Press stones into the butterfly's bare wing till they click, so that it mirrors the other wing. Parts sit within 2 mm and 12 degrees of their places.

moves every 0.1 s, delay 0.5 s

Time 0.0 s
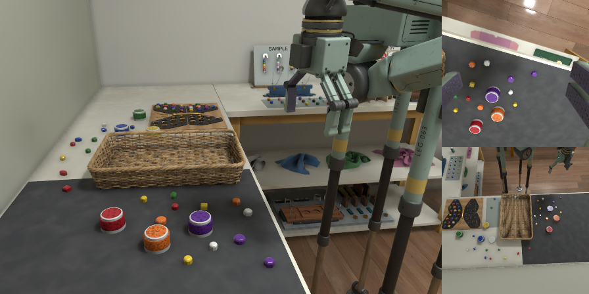C523 R541551394500600500540500408120e628513390

hold
R498500506
R496501517500501500500
R492501532500502500500e487501492
R488501544500502500500e479501487
R486502552500503500500e472496487
R485502556500503500500e464496485
R485502557501503500500e454500482
R485502557501503500500e449495485
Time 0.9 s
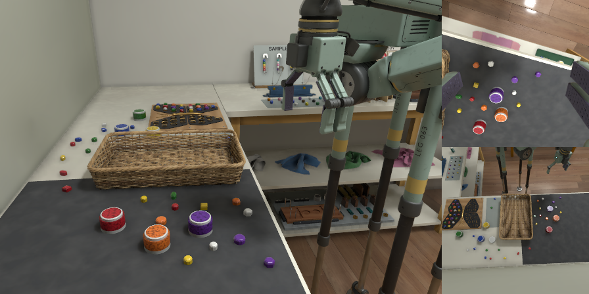C523 R539551401500600500539500408120e626512389

R485502556e445492489
R485502557501502500500e439491493
R485502556501503500500e431496495
R485501556501503500500e422501499
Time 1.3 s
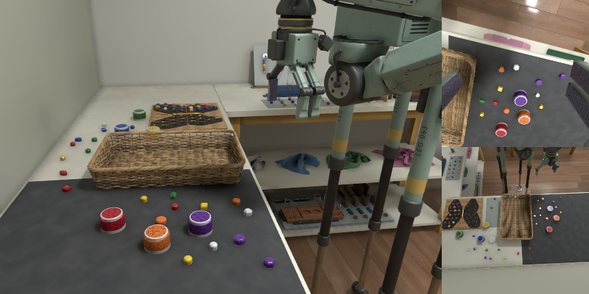C523 R534552420500600499536499407120e617511385

R484501556501503500500e416504506
R484502556501503501500e417504515
R484502557501503501500e421502524
R485502558e420506532
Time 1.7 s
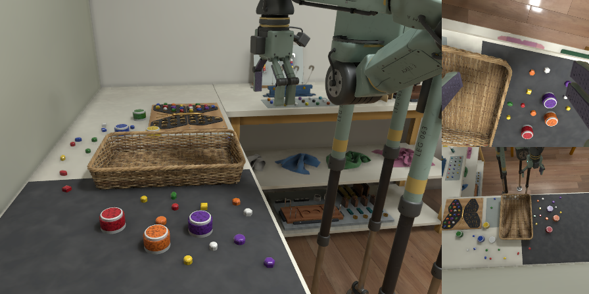C523 R528553443500600499533499406120e594508380

R485502556501502500500e428506538
R484502556501503500500e433507544
R484502556501503500500e444503548
R485502556501503500500e449507550
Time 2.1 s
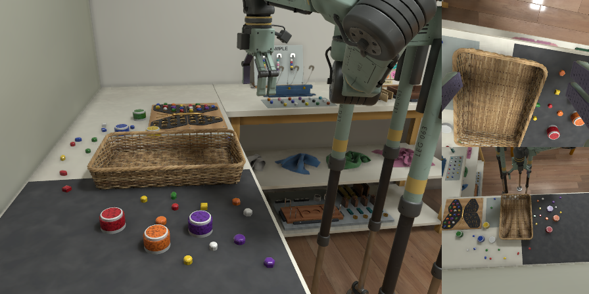C523 R522554466500600499529499404120e561507383

R485502557501502501500e458502552
R484502558501502501500e464501554
R484501557501503501500e467507556
R484501556e471509556
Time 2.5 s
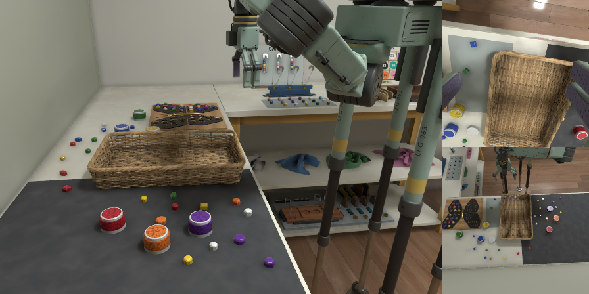C523 R515554492501600499525499403120e525509404

R484502557501503501500
R484502557501503501500
R484502556501503501500
R484502555501502501500
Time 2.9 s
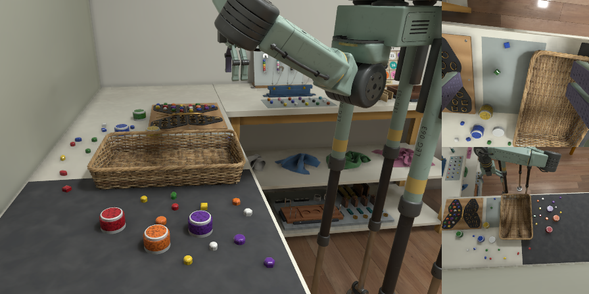C523 R510555512500600499522499402120e513509421

R484502555501502501500
R484502556501503501500
R484502556
R483502556501502501500
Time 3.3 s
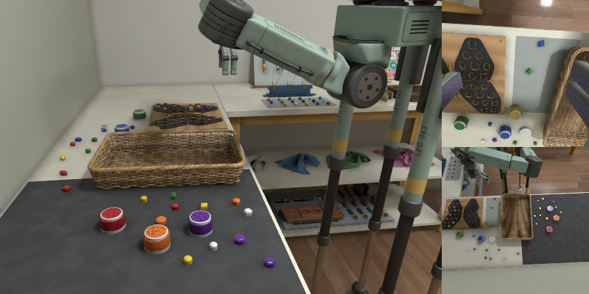C523 R504556536501600499518499402120e503511444

R486502547501502501500
R489502536501502501500
R493501521
R495501509
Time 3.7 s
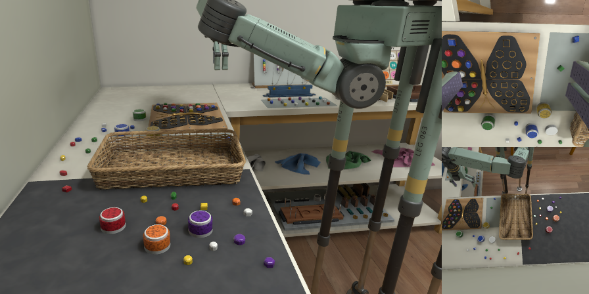C523 R498556558501600499514499401120e501512467

hold
hold
hold
hold
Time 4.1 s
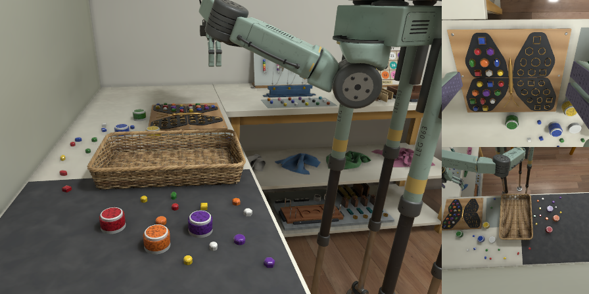C523 R493557577501600500511500401120e505515489

R500507492500499500460
R500517484500498500460
R500529473500496500460
R500536466500495500460
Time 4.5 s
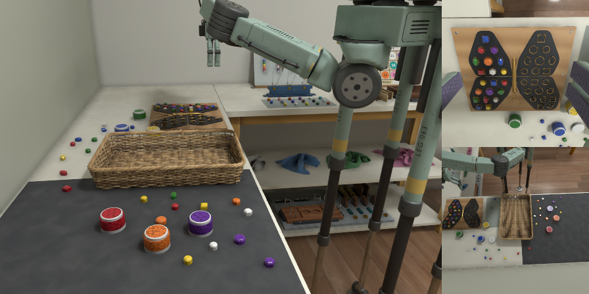C523 R493557577500600500512500401120e505515490

R500540461500495500460
R501541460500495499463
R501541461500494499500
R501541462499494499500
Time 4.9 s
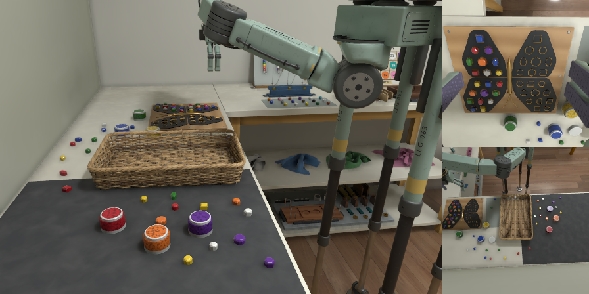C523 R493562573500600500513500401114e503516486

R501532469499496500500
R501522478500497500500
R500512488
hold
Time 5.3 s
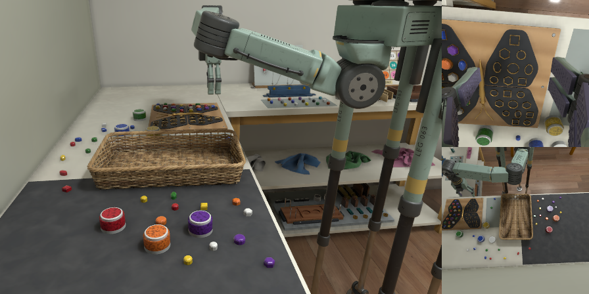C523 R493581555500600501522501403075e497523464

hold
hold
hold
R503500492500498500461
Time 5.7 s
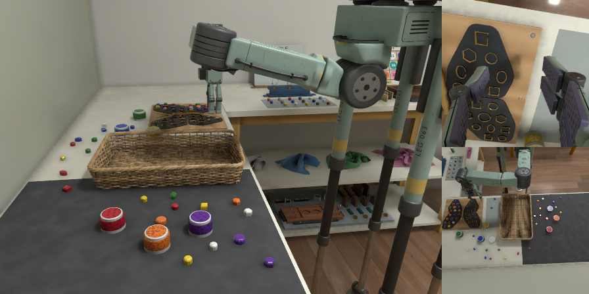C523 R493591545500600501527501404065e496527455

R508500483500497500500
R513500471500496500500
R517500462500496499500
R520501456499496499500
R521501455499496500500
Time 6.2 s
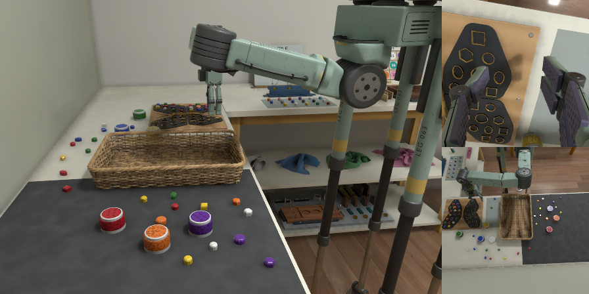C523 R493591545500600500527500404065e496527454

R520505456499495500500
R517509461500495499500
R512515474500496499500
R506517488499497499500
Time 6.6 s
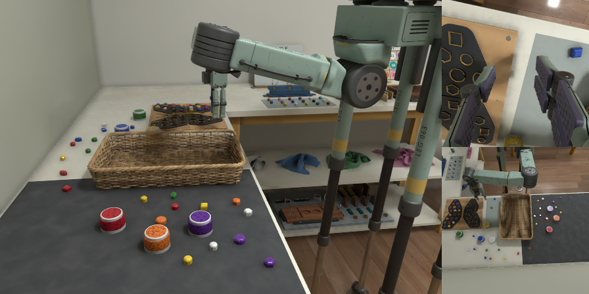C523 R498591535500600501532501405045e498526444

R502512498
R500505500
hold
hold
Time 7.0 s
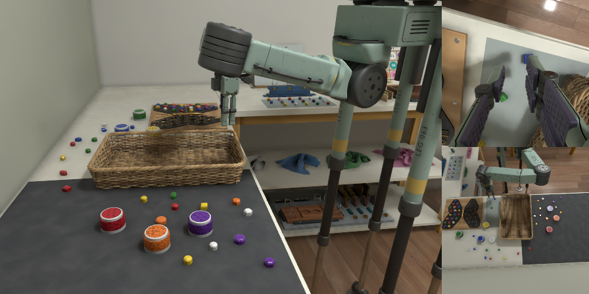C523 R507593516500600501539501408027e504526424

R499508500500498500500
R499515500500497500500
R500517500500497500500
R500514500
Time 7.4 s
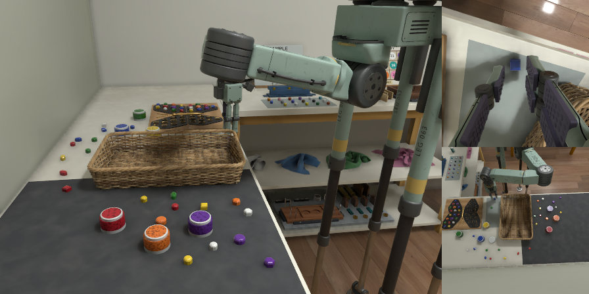C523 R508597514500600500540500409026e504527425

R500510500
R500507500
R500506500
R500505500
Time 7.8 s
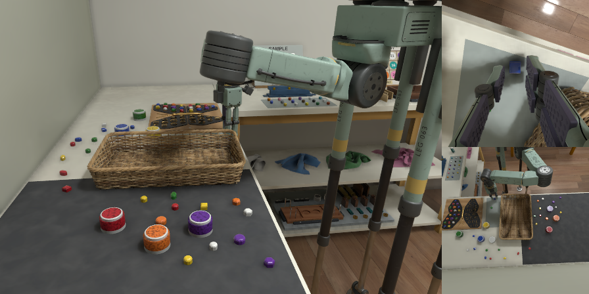C523 R507602514500600499543499410026e503529425

R500504500
hold
hold
R500500499
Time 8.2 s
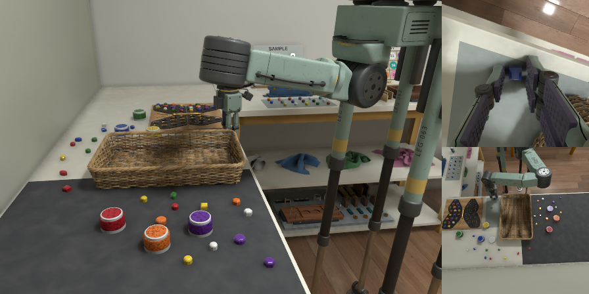C523 R507606514500600500544500410026e502530425

R500496499
R500495500
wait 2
R499500500500500500473
hold
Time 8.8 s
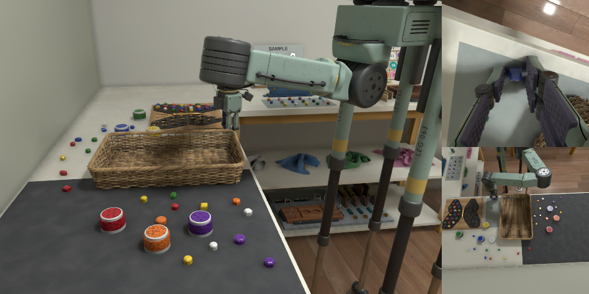C523 R507605514500600500544500410027e503530425

R500500500
hold
hold
hold
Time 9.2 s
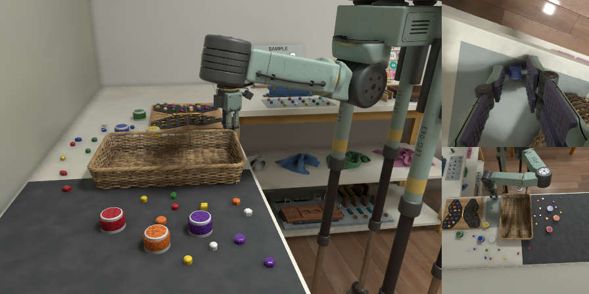C523 R507604514500600500544500410026e503530425

hold
hold
R500489500500502500500
R499477503500504500500
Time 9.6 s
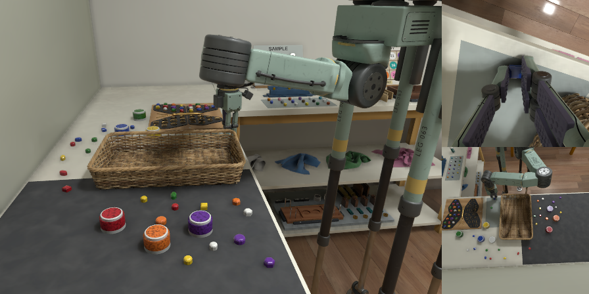C523 R507604514500600500544500410015e503530425

R496468518500506500500
R493469534500508500500
R490479548500509500500
R489491554500509500500
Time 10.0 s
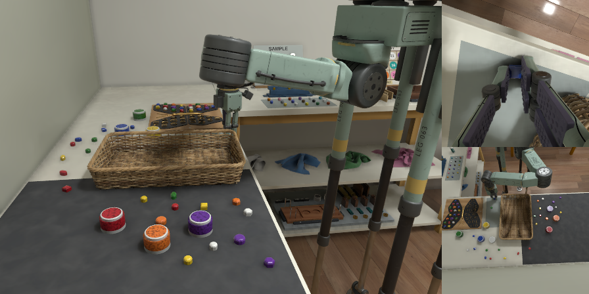C523 R507603514500600500543500410014e503529425

R488499559500509500500
R488501559501509501500
R488502559501509501500
R488505555501508501500
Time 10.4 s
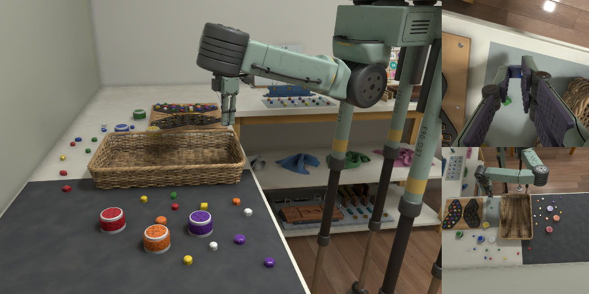C523 R505591526500600500533500406014e500525436

R491514540501507501500
R495520519501505501500
R498515506501503501500
hold
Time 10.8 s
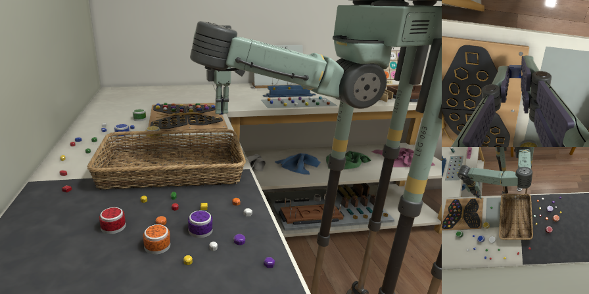C523 R500591550501600499521499402014e496527460

R500501500
hold
hold
R500506499
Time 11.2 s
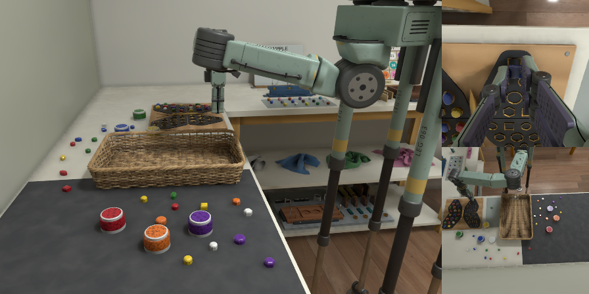C523 R498597561500600500513500401014e496531471

R500510499
R500511500
R500509500
R500511500
R500514500
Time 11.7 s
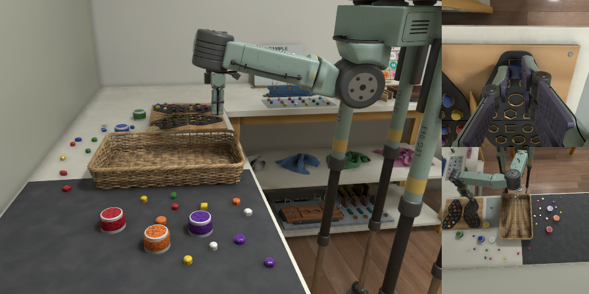C523 R498597561500600500513500401014e496531471

R499514500
R499513499
R499509499
R500504499
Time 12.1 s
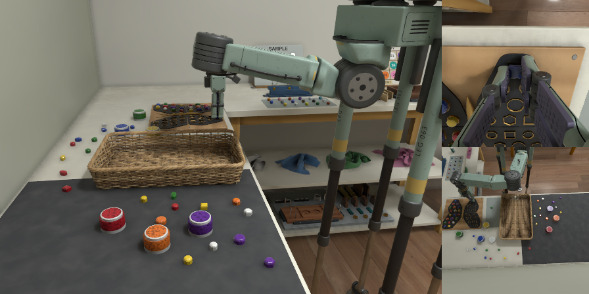C523 R498601561500600500513500401014e495533471

R500503499
hold
hold
R500503500500501500510
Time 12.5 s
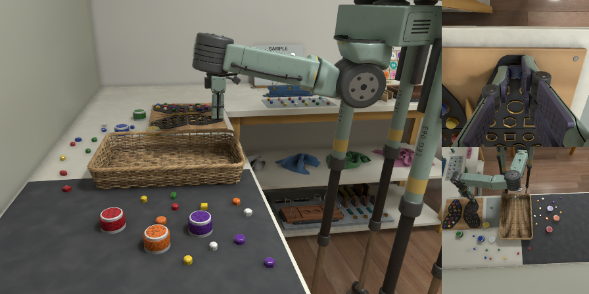C523 R498601561500600500513500401014e495533471

R500503500500501500505
hold
hold
hold
hold
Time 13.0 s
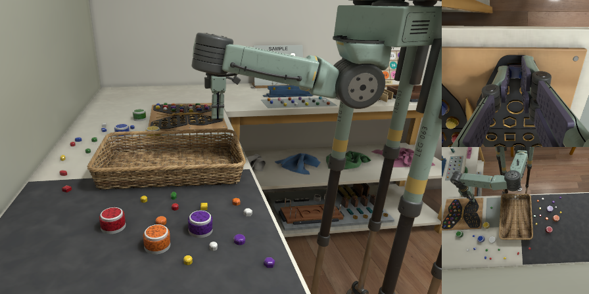C523 R498601561500600500513500401014e495533471

R499490499500502499500
R499480496500505499507
R495473483500510500500
R490475468500515500500
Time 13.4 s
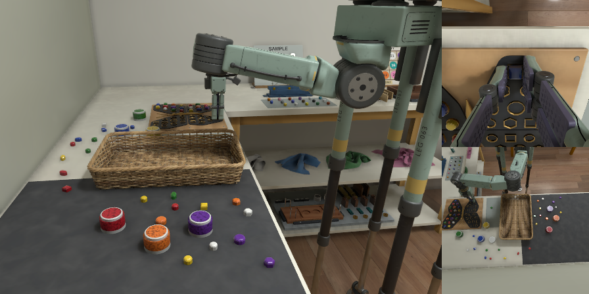C523 R498602561500600500512500401019e495533471

R486485455500518500500
R485494448500519500500
R485500446499518500500
R484501446499518499500
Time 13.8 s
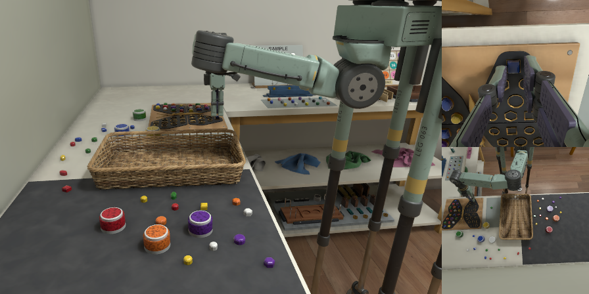C523 R497595558500600500505500400026e495530468

R484503448499518499500
R485507450500518500500
R490515466500515500500
R496519484499512500500
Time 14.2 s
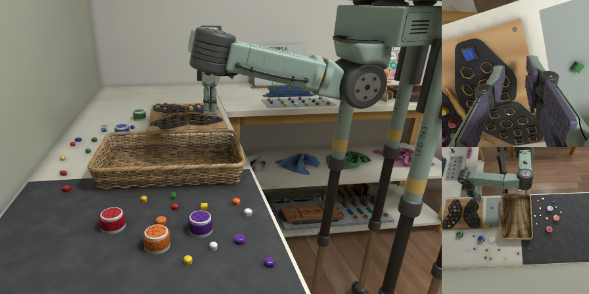C523 R491591538499600500479500402026e496529447

R499514496499507500500
R500506499
hold
hold
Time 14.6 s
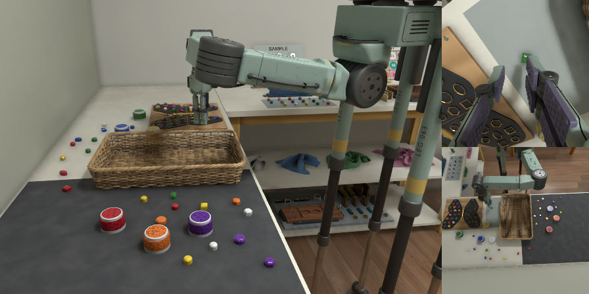C523 R486593520500600501458501409026e500531432

R499508500500501500500
R499514500500502500500
R499517499
R499513500500501500500
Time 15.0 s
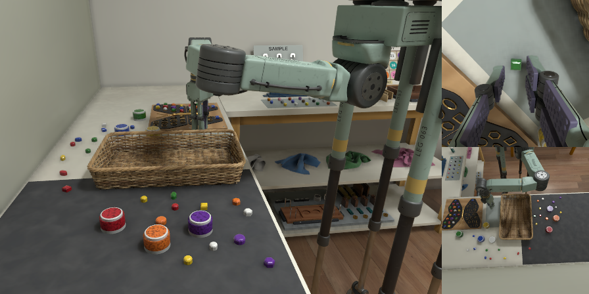C523 R485598518500600500451500413026e500535428

R500508500
R500504500
hold
hold
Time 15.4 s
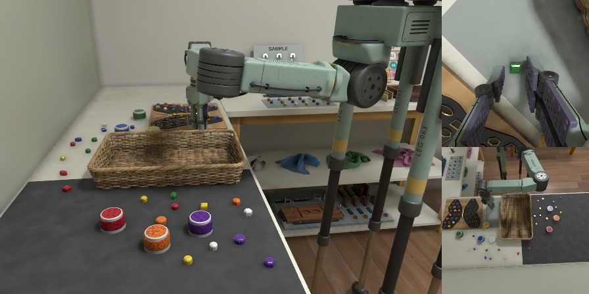C523 R485602518500600500449500414026e500537428

R500500500500500500473
hold
hold
hold
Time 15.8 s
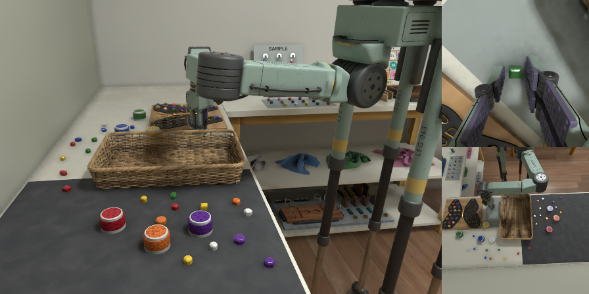C523 R485604517500600500449500414026e500538428

hold
hold
hold
hold
R500490500500497500500
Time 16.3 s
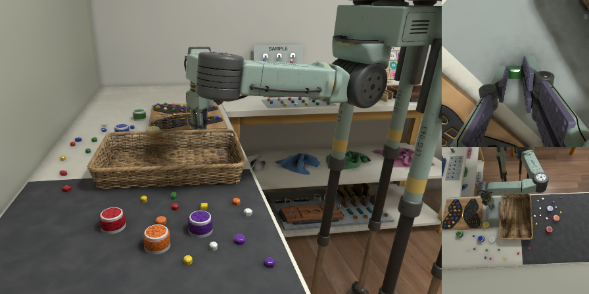C523 R485604517500600500449500414015e500538428

R498479502500494500500
R489470508500488500500
R477468515500484500500
R466477523499482500500
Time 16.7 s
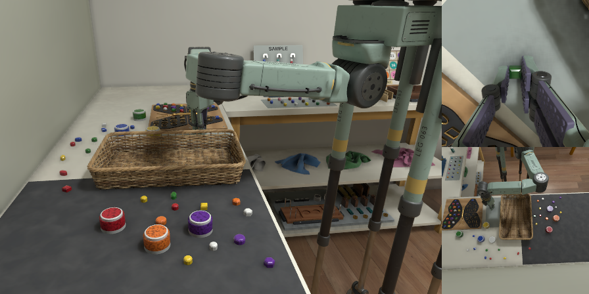C523 R485604517500600500449500414014e500538428

R459490527500482500500
R455497530500481500500
R454500530500481501500
R455504530500481502500
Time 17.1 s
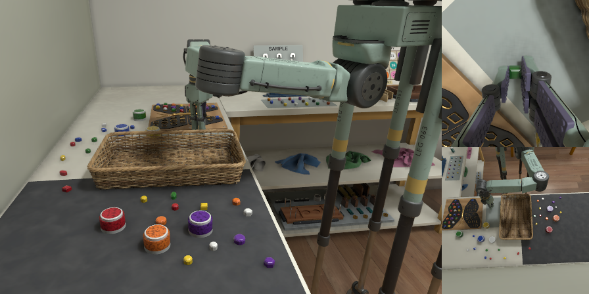C523 R482595520500600500460500409014e499533432

R459508527500482502500
R471515518500484501500
R485519509501487501500
R495515502
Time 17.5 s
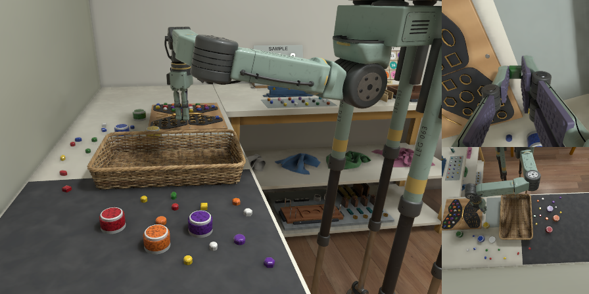C523 R465591531502600500485500401014e496532449

R499506500500498501500
hold
hold
R500505500
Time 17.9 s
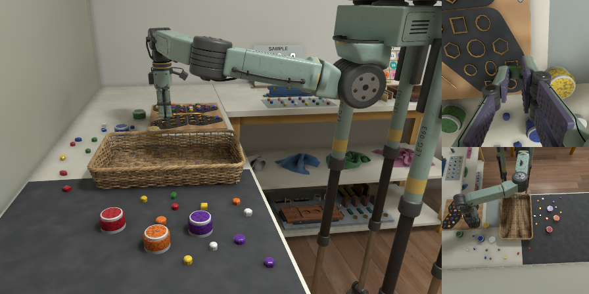C523 R451595540501600499509499400014e494535462

R500509501
R500511501
R500509500
R501511500
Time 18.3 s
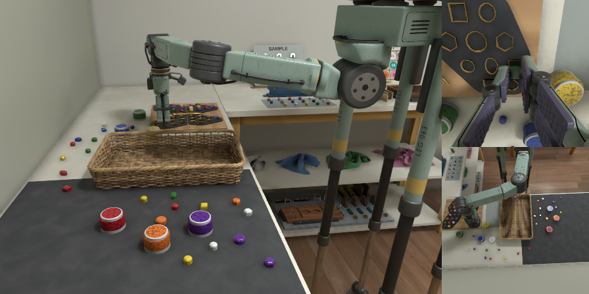C523 R450597540500600500513500401014e494536461

R500513500
R500513500
R500512500
R500507500
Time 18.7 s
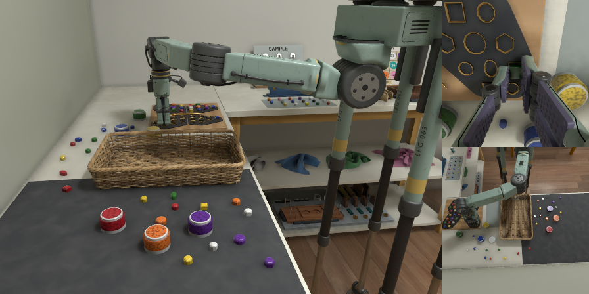C523 R450600541500600500513500401014e494537462

R500503500
R500502500
hold
hold
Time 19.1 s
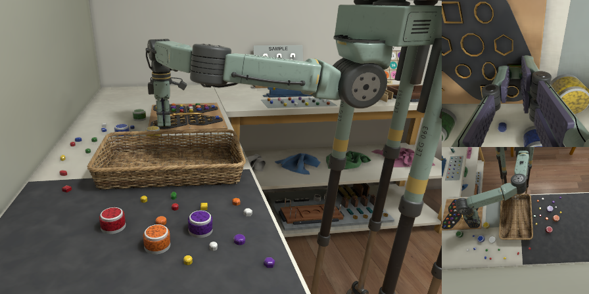C523 R450601540500600500513500401014e494538461

R500502501500500500510
R500502501500500500505
hold
hold
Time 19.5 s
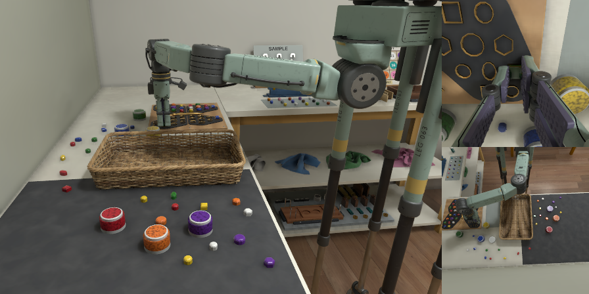C523 R450601540500600500513500401014e494538461

hold
hold
R500489499
R500477498500499500507
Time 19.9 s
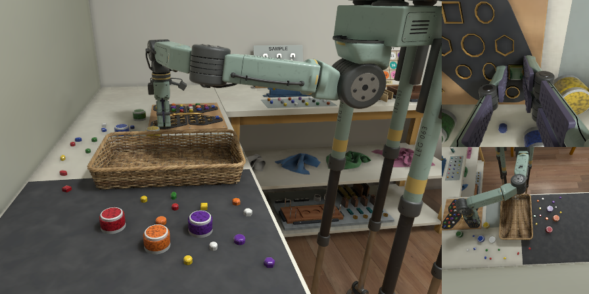C523 R450602541500600500513500401020e494538461

R502463491500498500500
R503457481500497500500
R506462466500497500500
R509475455500497500500
R510487447500497499500
R511494444500497499500
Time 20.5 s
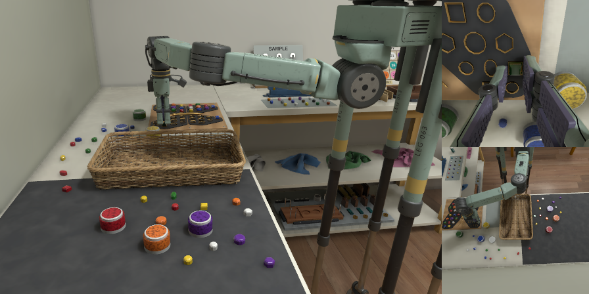C523 R451596540500600500514500401023e494534460

R511499442500497499500
R511500443500497499500
R511501442
R511501442499498499500
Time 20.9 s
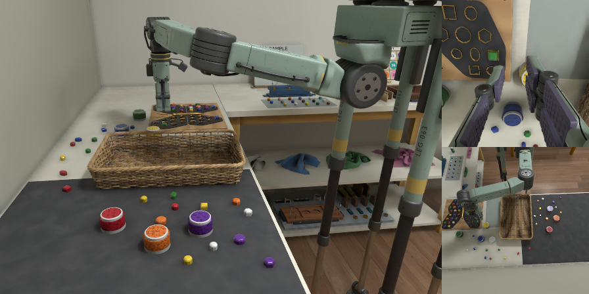C523 R453582525499600500518500402026e498527443

R511500442500497500500
R511500443500497500500
R511501443500497499500
R510500445499497499500
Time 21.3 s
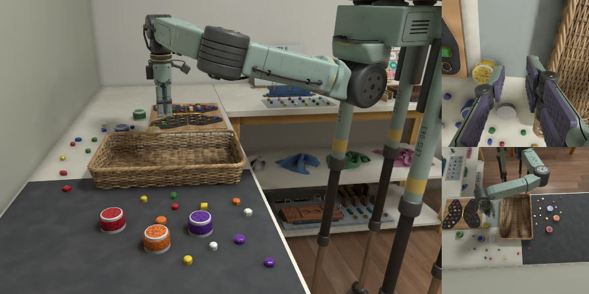C523 R457581505500600500521501402026e503526427

R510500445499497499500
R511500443499497500500
R511501444500497500500
R511500443500497499500
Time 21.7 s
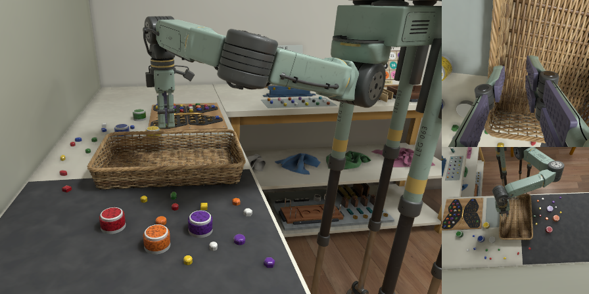C523 R462581478499600501525501403026e517527403

R511500444500497499500
R511501444
R511504444499497500500
R511510446499497500500
